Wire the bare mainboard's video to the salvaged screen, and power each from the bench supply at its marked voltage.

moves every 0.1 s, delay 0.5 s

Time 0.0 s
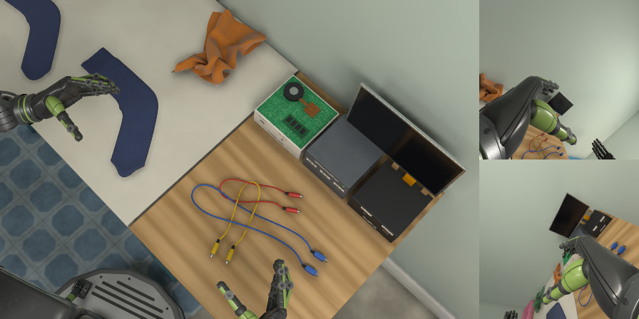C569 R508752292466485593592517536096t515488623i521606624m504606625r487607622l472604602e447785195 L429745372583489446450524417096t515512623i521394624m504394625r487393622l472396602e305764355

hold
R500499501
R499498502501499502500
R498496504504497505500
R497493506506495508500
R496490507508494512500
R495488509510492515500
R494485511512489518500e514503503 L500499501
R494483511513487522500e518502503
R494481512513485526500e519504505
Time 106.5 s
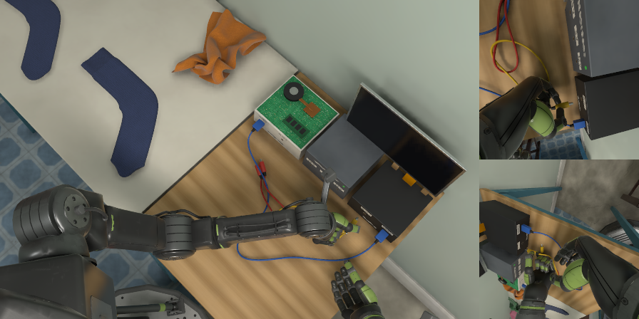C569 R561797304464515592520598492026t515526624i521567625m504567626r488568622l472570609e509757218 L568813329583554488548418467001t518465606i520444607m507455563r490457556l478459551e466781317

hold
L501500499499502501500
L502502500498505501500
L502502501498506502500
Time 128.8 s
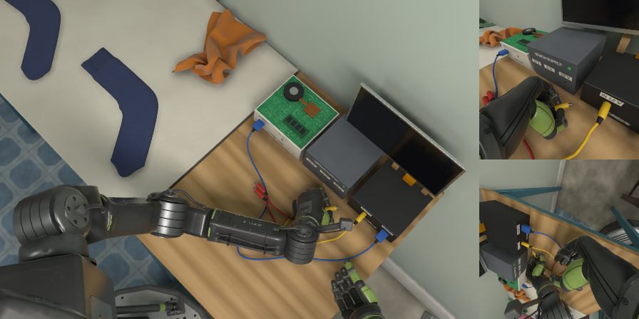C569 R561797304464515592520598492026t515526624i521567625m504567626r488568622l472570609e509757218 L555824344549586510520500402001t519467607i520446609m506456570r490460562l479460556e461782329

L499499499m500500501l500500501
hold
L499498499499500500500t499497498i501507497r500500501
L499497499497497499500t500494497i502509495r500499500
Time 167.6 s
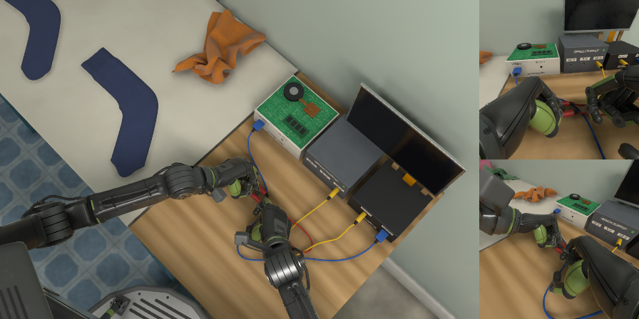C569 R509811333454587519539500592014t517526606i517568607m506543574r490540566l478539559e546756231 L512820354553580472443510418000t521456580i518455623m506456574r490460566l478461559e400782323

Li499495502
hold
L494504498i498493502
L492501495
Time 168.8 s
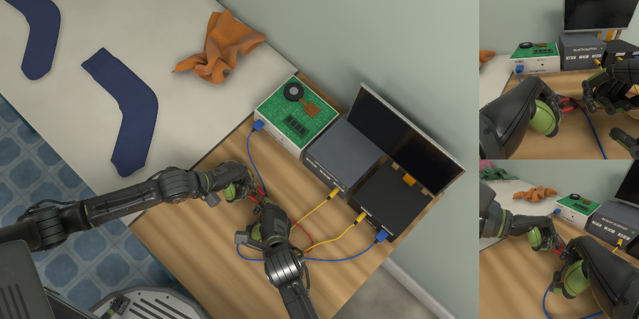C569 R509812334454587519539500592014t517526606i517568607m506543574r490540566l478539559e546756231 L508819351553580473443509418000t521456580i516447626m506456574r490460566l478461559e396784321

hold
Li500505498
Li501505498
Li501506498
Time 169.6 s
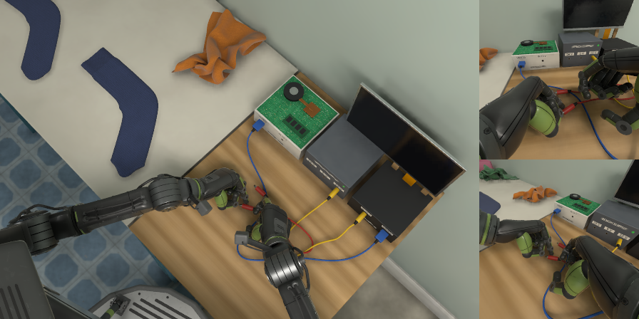C569 R509811334454587519539500592014t517526606i517568607m506543574r490540566l478539559e546756230 L504820347553581473443509418000t521456580i517450625m506456574r490460566l478461559e391786319

Li500502499
hold
R499502504500498500500
R500507510500496500500
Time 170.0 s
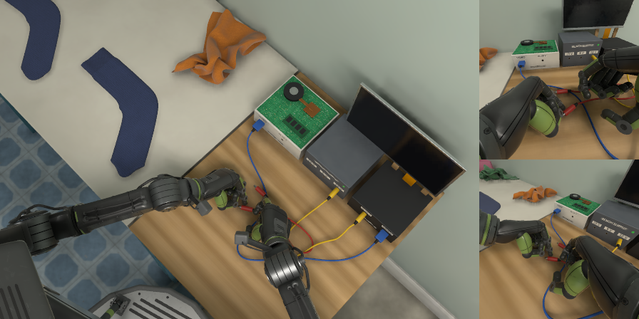C569 R509811334454587519539500592014t517526606i517568607m506543574r490540566l478539559e546756230 L504820347552581473443509418000t521456580i517454624m506456574r490460566l478461559e391786319

R500511516501494500500
R500513518500493500500 Li500501500
R499513515500494499500 Li500502499
R498512509 Li500503499
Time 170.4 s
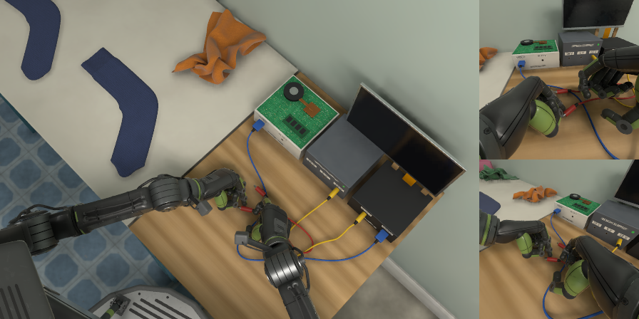C569 R509812334454587519539500592014t517526606i517568607m506543574r490540566l478539559e546756230 L504820347552581473443509418000t521456580i518455623m506456574r490460566l478461559e391786319

R497511504500498500500
R497510502 Li500502499
R496508501 Li500501499
R496508500
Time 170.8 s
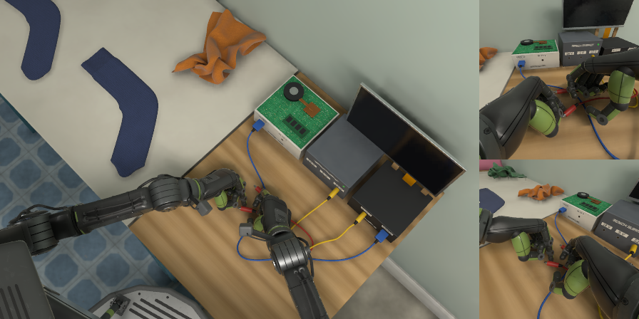C569 R509817340452586515530500595014t517526606i517568607m506543574r490540566l478539559e546756238 L504820347552581473443509418000t521456580i518456623m506456574r490460566l478461559e391786319

R497506500
Rl501500500
R497504500500500500500
Li500501500
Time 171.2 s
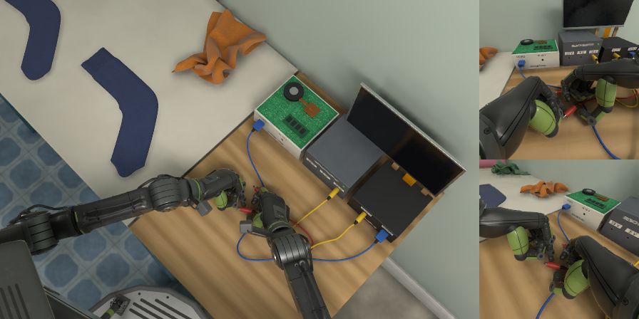C569 R508822342452586513527500596014t517526606i517568607m506543574r490540566l478539559e544758242 L504820347552581472443509418000t521456580i518458622m506456574r490460566l478461559e391786319

Rl500499500 Li500501500
Rr499501500 Li500502500
Rt499500501
Li500501500
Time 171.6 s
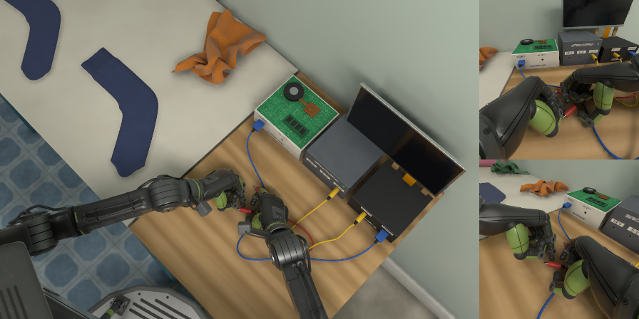C569 R508823342452587514527500596014t517526606i517568607m506543574r490540566l479539559e544759242 L504820346552581473443509418000t521456580i518458622m506456574r490460566l478461559e391786319

hold
Li500499500
L499500500i499497500
Rr500501501l500500501 Li499497501
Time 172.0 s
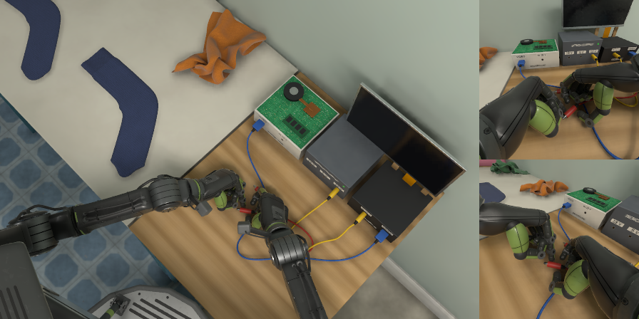C569 R508823342452587514528500596014t518526606i517568607m506543574r490540566l479539559e543759242 L504820347552581472443509418000t521456580i518459622m506456574r490460566l478461559e391786319

Li499496501
R496504499500498500500 Li499496501
R496504499500495500500t499500502l500501500 Li499496501
R496504499500494501500 Li499495501
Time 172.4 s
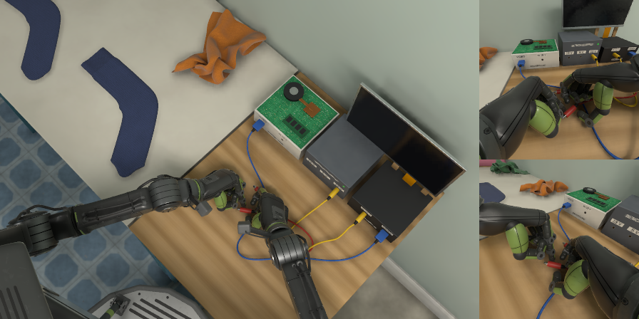C569 R508823342452587514528500596014t518526606i517568607m506543574r490540566l479539559e543759242 L504820346552581472443509418000t521456580i518457623m506456574r490460566l478461559e391786319

R496504499500495501500t499504501i500496500 Li499494501
R496504499500497500500t499505500r500499500
Rt500504500i501495500 Li499494502
Ri501495500 Li499496501
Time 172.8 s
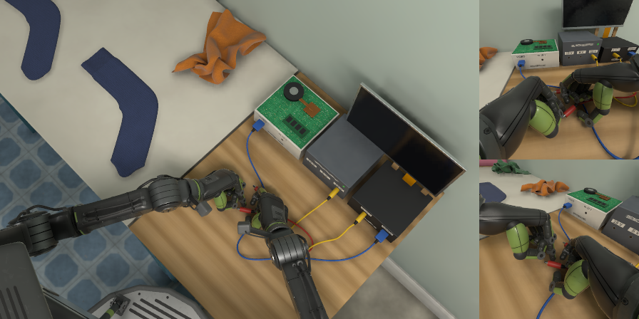C569 R508823342452587513526500597014t517526606i517568607m506543574r490541566l479539560e544759242 L504820346552581472443509418000t521456580i518456623m506456574r490460566l478461559e391786319

Ri500495500 Li499496501
Rt499503500i500495500 Li499495501
Rt498499500i500495500
Ri500495500
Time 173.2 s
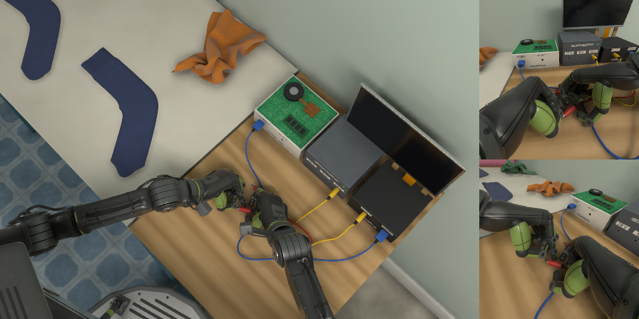C569 R507823342452587511520499598011t518528606i518565608m506543574r490540566l479540560e545757244 L504820346552581472443509418000t521456580i518455623m506456574r490460566l478461559e391786319

Ri501495500
Ri501495500 Li499494502
Ri501495500
Ri499500500 Li499494502
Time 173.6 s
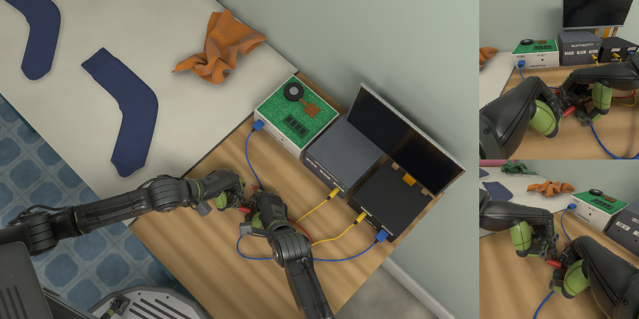C569 R507823342452587511520499598007t519529606i518559608m506543574r490540566l479539560e545757244 L504820346552581472443509418000t521456580i518455624m506456574r490460566l478461559e391786319

Rt499503499i500498498m500500499r500501499l500500499 Li498493502
Rt500506499i501496497m500500497r500500497l500500497 Li498493502
Rt500507498i501494497l501500497 L499501501i498493502
R497500498m500500497r500500497 L498499503
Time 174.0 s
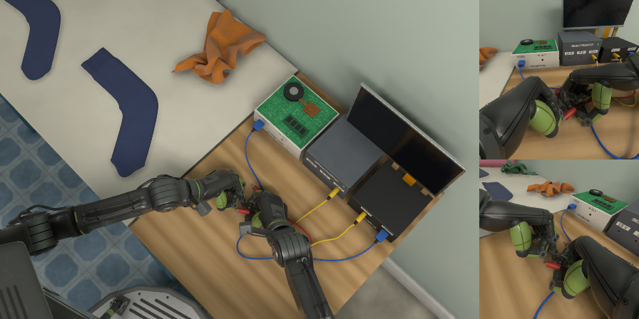C569 R507823343452587511520499598005t518528606i519553608m506543574r490540566l479539560e545757244 L504820346552581472443509418000t521456580i518454624m506456574r490460566l478461559e391786319

R497497498t499505498i501492497m500500497r500500497l501501498 L496496507i499494502
R498494499m500500497r500500497l501500498 L493491512
R500491499m500500497r500500497l500500498 L490484515i500501500
R503488498t500502498i502492496m500500497r500500497l500500498 L486480518i501504499
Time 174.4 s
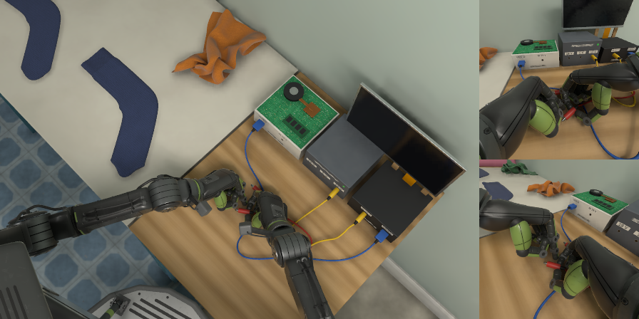C569 R507823343452587511520499598002t519531606i519553608m506543572r490540565l478540558e545757244 L504820346552581472443509418000t521456580i517453624m506456574r490460566l478461559e391786319

R505488498i501493496m500500497r500501498l500500498 L483479520i501505499
R506489499m500501498l500501499 L484482519
R507491499t499502499m500501500r500502500 L488487515
R505494498 L493493508
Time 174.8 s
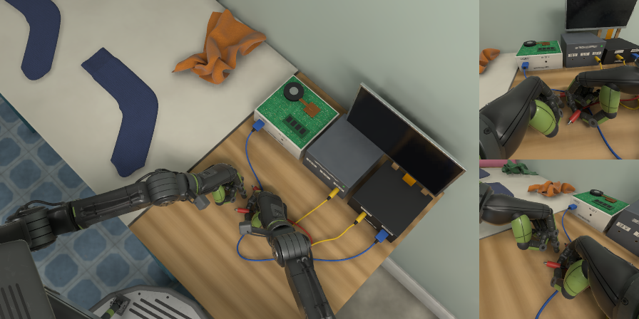C569 R507822342451587510520500598001t518533607i518554610m506544569r490540561l479540555e545757244 L502818350552581472443508418000t521456580i516447626m506456574r490460566l478461559e390786321

hold
L499498500
hold
hold
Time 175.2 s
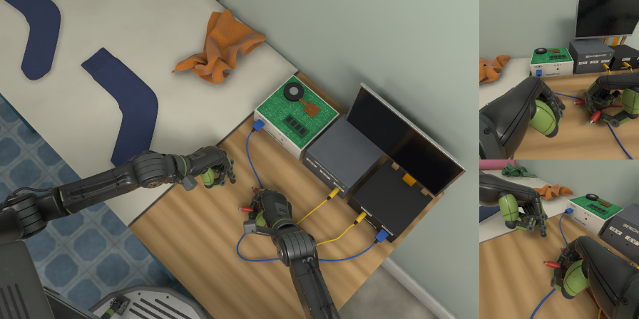C569 R509818342451587510520500598001t519533606i518555610m506544565r490541559l478541553e547754243 L496810358552581473443509418000t521456580i517452625m506456574r490460566l478461559e384783327

hold
R498499500
hold
R498499500
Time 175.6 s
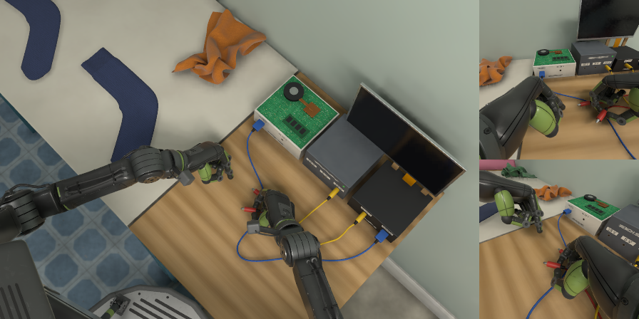C569 R511817341451587510520500598001t518533607i518555610m506544566r490542559l478541553e547753242 L495809360552581472443509418000t521456580i517452625m506456574r490460566l478461559e383782329

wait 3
R499488500t500503498i501492496m500500501r500500501l500499501e504493501 L499492502496498501500
R499478500499501500500t500507496i502489494 L500484505492496502500
R501478500499507501500t501510494i503486491m500500499r500500499l500500499 L501477508488494504500
R503485501498513502500m500500498r499501497 L502475509485493505500
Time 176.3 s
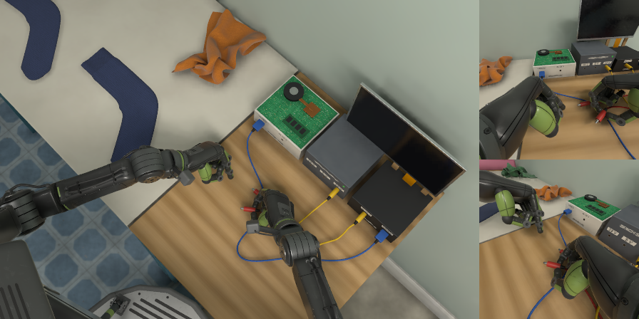C569 R510817342451587510520500598001t518533607i518555610m506544566r490542559l478541553e547753242 L495809360552581472443509418000t521456580i517452625m506456574r490460566l478461559e383782329

R504492502498516502500m500500497l501501498 L502474510484492505500
R504497503498517502500t501510494r500501498 L501477510484492505500e517485515
R504499503498518503500t501509495l500501499 L501481510484492504500e512482519
R504499503498518503500m500501499 L501485510484492503500e510482518
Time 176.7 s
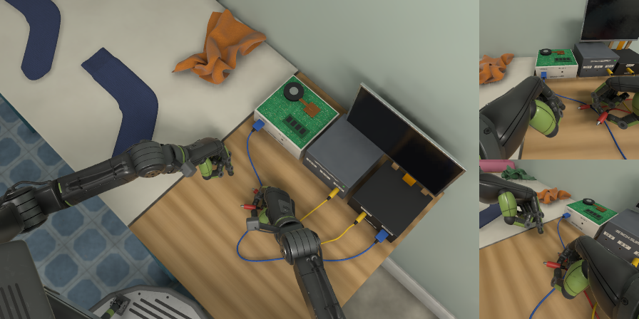C569 R510813342451587510521500598001t518533607i519554610m506544566r490542560l478540554e549751242 L495806361552580469446503416000t521456580i517452625m506456574r490460566l478461559e385781330

R504500502498518502500 L500491510483492503500e511487512
R504499503499518502500 L501494510483493502500
R504499503499518502500 L501500510483493501500
R504499503499518503500 L501504510483492500500
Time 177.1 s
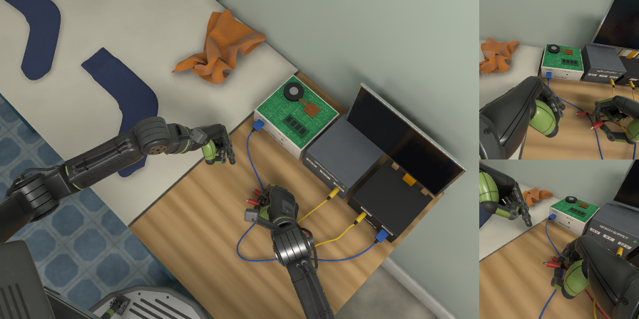C569 R513809343452586519542504591000t518534606i519554610m506544564r490543557l479541552e547753239 L496796364550575457456479413000t521456580i517452625m506456574r490460566l478461559e392776336

R504499502499518503500 L500509510483492500500
R504499503499518503500 L500512510484492500500
R503500503499518503500e490511508 L500515509484492499500
R503500503499518503500 L500516509485492499500
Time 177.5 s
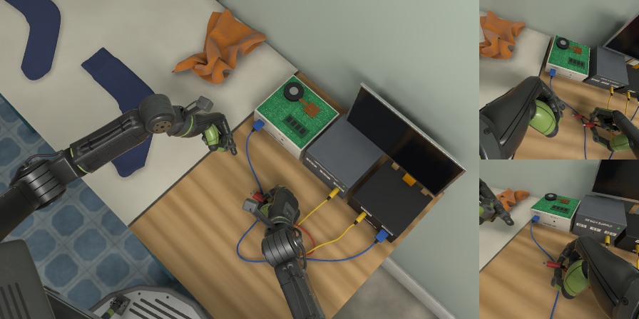C569 R516809345456584531567508574001t518534606i519554610m506545563r490543557l478542551e544759239 L497791369554563444469453417000t521456580i517452625m506456574r490460566l478461559e396770341

R504500502500518502500 L500514506488494499500
R504500502500518502500 L500509504492496499500
R504499503500518503500 L499504502496498500500
R503499503500518503500t502510495i503486491 L499500500499499500500
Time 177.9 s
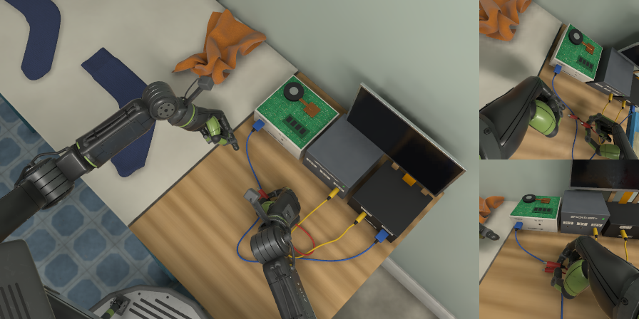C569 R518809347461583541584513553001t518534606i519554610m506545563r490543557l478542551e539765240 L498796373561548437478434428000t521456580i517452625m506456574r490460566l478461559e401769341

R503499503500518503500t501509495l500500499e489509513
R503499503501518503500i503487492
R504499504501518502500
R504500503501518502500
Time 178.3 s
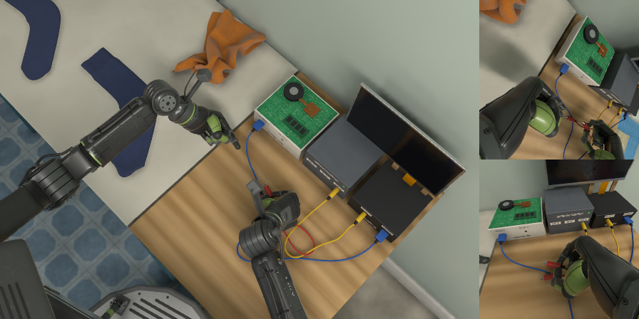C569 R520810349470581550594517529001t518534606i519554610m506545563r490543557l478542551e534770243 L499801376567536435482423439000t521456580i517452625m506456574r490460566l478461559e404768341

R503500503501517503500
R503500503502517503500
R504499504502518502500e487504517
R504499504502518502500e487503518
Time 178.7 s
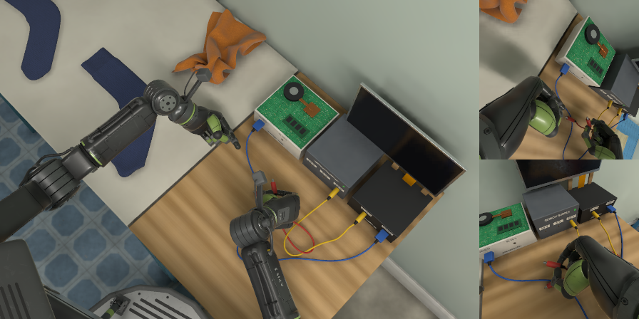C569 R523810350481580557598521503001t519534606i518554610m506545563r490543556l478542551e529774248 L499801376567536435482423439000t521456580i517452625m506456574r490460566l478461559e404768341

R504499504502518502500e486503518
R503499503502518502500e485503518
R503499503502518502500
R503499504502518502500
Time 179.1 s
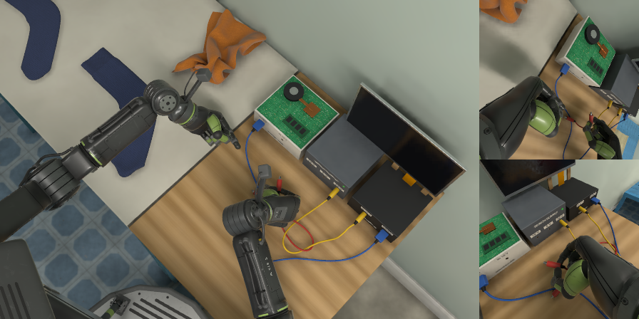C569 R525810352493578562594526478001t519534606i518554610m506545563r490543556l478542551e523778254 L499801376567536435482423439000t521456580i517452625m506456574r490460566l478461559e404768341

R504500505503518502500
R505501506503517501500
R510505509502513501500
R513508512501508501500i503486491
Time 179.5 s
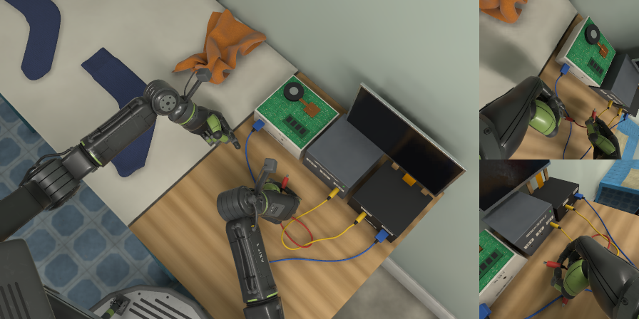C569 R528810354508576564584529455001t519534606i518554610m506545563r490543556l478542551e517779260 L499801376567536435482423439000t521456580i517452625m506456574r490460566l478461559e404768341

R513510512
R511508510500501500500t500511494i503484489e502492511
R506504505t501513493i504482488
Rt501515492i504480486 L499499499
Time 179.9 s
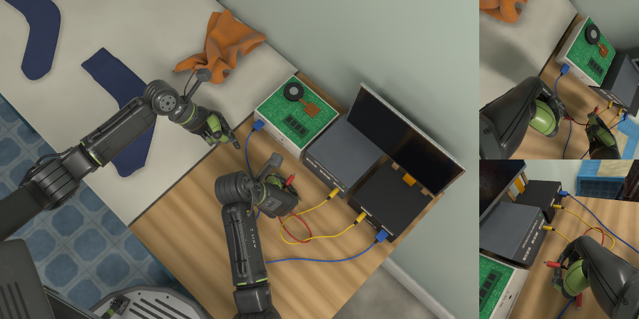C569 R530811357523574563569533436001t519534606i518554610m506545563r490543556l478542551e510780268 L499801376567536435482423439000t521456580i517452625m506456574r490460566l478461559e404768341

R499499499t501511494i503484489m500500499r499501499
Rt501509496i503486491
Rr500500499
hold
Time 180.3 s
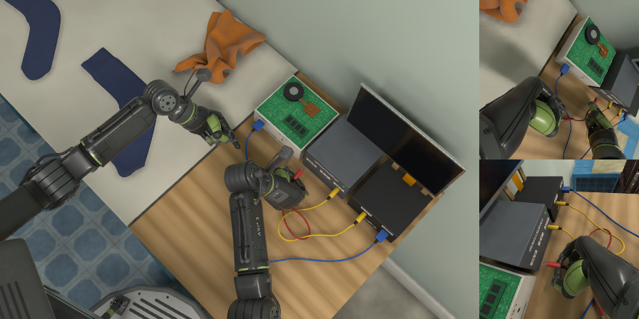C569 R535815361525574562566534433001t518534606i519554610m506545563r490543556l478542551e509777273 L499801376567536435482423439000t521456580i517452625m506456574r490460566l478461559e404768341

hold
R500499499
hold
hold
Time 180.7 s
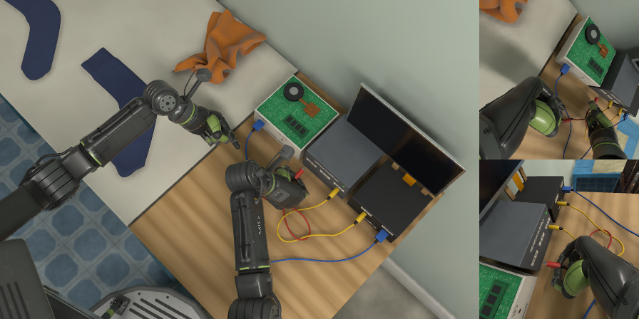C569 R536815362525574562566534433001t518534606i519554610m506545562r489544556l478542550e509776274 L499801376567536435482423439000t521456580i517452625m506456574r490460566l478461559e404768341

R502500500498503502500
R504502501497505503500
R505501504498504503500
R506501504498503502500
R504499503
R501498501500500500500
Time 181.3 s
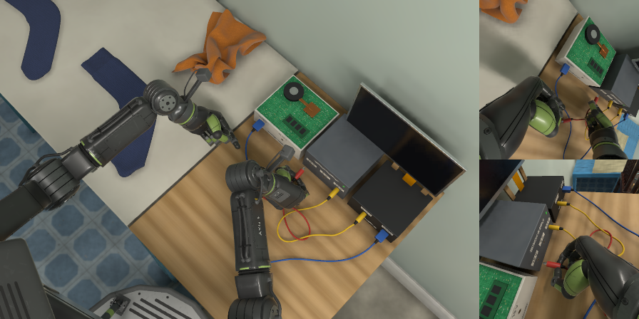C569 R536816362525574562565534432001t518534606i519554610m506545562r490543555l478542550e509776274 L499801376567536435482423439000t521456580i517452625m506456574r490460566l478461559e404768341

hold
R499499498
hold
hold
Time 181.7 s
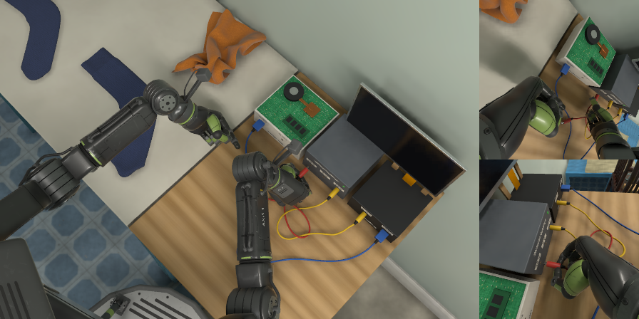C569 R539817363526578557560534427001t518534606i519554610m506545562r490543555l478542550e508774278 L499801376567536435482423439000t521456580i517452625m506456574r490460566l478461559e404768341

hold
R499499500501500499500t500510495i503485490m500500501
R499499501502500498500t500511494
R500499501502499498500
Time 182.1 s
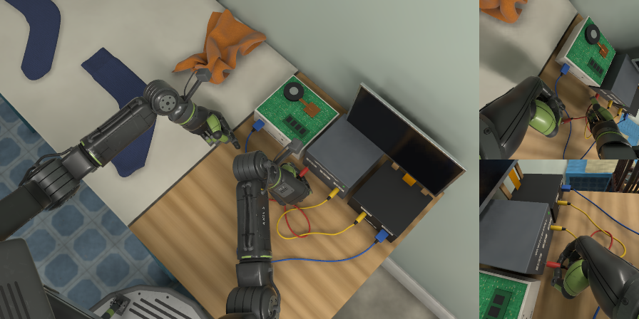C569 R539817363526578558560534428001t518534606i519554610m506545562r490543555l478542550e508774279 L499801376567536435482423439000t521456580i517452625m506456574r490460566l478461559e404768341

R502498501t501511494
R503498502
R503498503
R502498503
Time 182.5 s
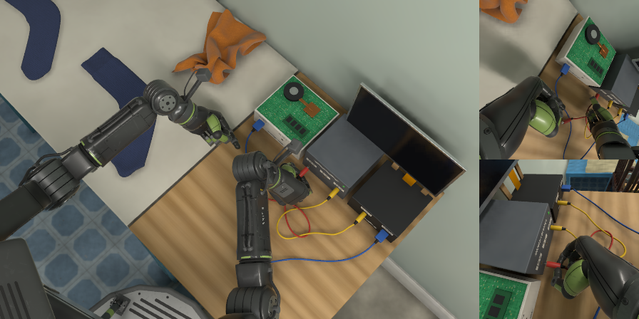C569 R539817364526577558561534428001t518534606i519554610m506545562r490543555l478542550e508774279 L499801376567536435482423439000t521456580i517452625m506456574r490460566l478461559e404768341

R502497503t501513493i503482487
R502497503t502515491i504480485
Rt502518490i504479483
Rt503520488i505477481
